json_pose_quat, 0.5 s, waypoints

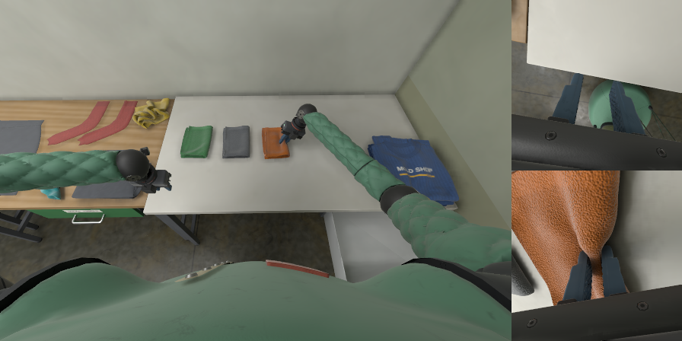R 820 -140 840, 0 41 -91, 0 -91 -41, 13. L 476 344 992, 17 0 -99, 0 -100 0, 32. Base. Head 0 58. Camera 131 3 1674, 52 0 -85, 0 -100 0
{"right": {"position": [0.820, -0.140, 0.840], "rotation": [0.209, -0.978, 0.000, 0.000], "gripper": 0.013}, "left": {"position": [0.476, 0.344, 0.992], "rotation": [0.001, 0.996, -0.001, 0.086], "gripper": 0.032}, "base": [0.000, 0.000, 0.000], "head": [0.001, 1.013]}

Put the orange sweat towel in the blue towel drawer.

{"right": {"position": [0.819, -0.137, 0.838], "rotation": [0.232, -0.973, 0.001, 0.000], "gripper": 0.005}, "left": {"position": [0.476, 0.345, 0.992]}, "head": [0.002, 1.013]}
